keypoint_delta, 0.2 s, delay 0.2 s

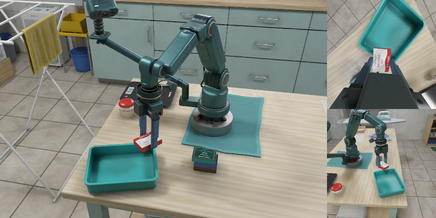R -50 587 729, -5 100 -4, -57 1 82, 49. Camera 700, -1 55 83, 100 1 0

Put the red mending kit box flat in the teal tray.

R406506499472501501519500512
